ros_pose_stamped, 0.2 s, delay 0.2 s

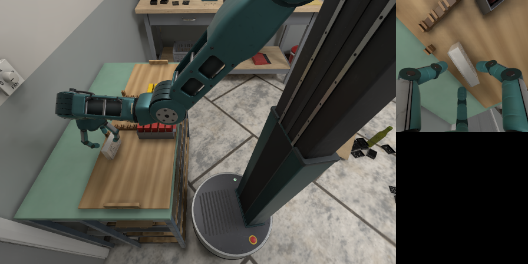R 556 -158 944, -1 0 -100, -25 97 0, 59, tips 0 -38 153, 33 19 153, -33 19 153. Base. Camera 259 310 1505, -9 -61 -78, -99 15 -1
pose: {position: {x: 0.5561, y: -0.1580, z: 0.9436}, orientation: {x: 0.124, y: -0.992, z: -0.001, w: 0.002}}
gripper: {position: 0.0591}
thumb: {thumb_x: 0.0000, thumb_y: -0.0380, thumb_z: 0.1526}
index: {index_x: 0.0327, index_y: 0.0189, index_z: 0.1528}
middle: {middle_x: -0.0327, middle_y: 0.0189, middle_z: 0.1527}
base: {forward: 0.0000, left: 0.0000, turn_left: 0.000}

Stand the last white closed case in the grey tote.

pose: {position: {x: 0.5550, y: -0.1581, z: 0.9308}, orientation: {x: 0.123, y: -0.992, z: -0.001, w: 0.000}}
gripper: {position: 0.0463}
thumb: {thumb_x: 0.0000, thumb_y: -0.0291, thumb_z: 0.1526}
index: {index_x: 0.0247, index_y: 0.0144, index_z: 0.1528}
middle: {middle_x: -0.0252, middle_y: 0.0144, middle_z: 0.1527}
